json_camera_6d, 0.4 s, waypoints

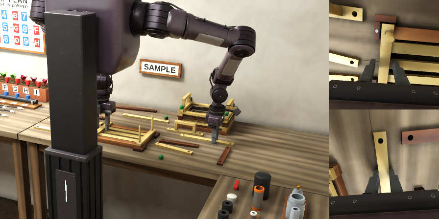R 217 131 1830, -4 94 33, -35 30 -89, 21. L -275 77 1864, -4 94 33, 94 15 -31, 38. Base. Camera 1535, 4 -94 -33
{"right": {"position": [0.217, 0.131, 1.830], "rotation": [0.936, 0.149, -0.318, -0.349, 0.296, -0.889], "gripper": 0.021}, "left": {"position": [-0.275, 0.077, 1.864], "rotation": [0.343, -0.296, 0.891, 0.939, 0.148, -0.312], "gripper": 0.038}, "base": [0.000, 0.000, 0.000]}

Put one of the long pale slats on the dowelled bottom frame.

{"right": {"position": [0.199, 0.080, 1.815], "rotation": [0.936, 0.149, -0.318, -0.349, 0.296, -0.889], "gripper": 0.001}, "left": {"position": [-0.304, 0.051, 1.858], "rotation": [0.147, -0.318, 0.937, 0.988, 0.087, -0.126], "gripper": 0.041}, "base": [0.000, 0.000, 0.000]}
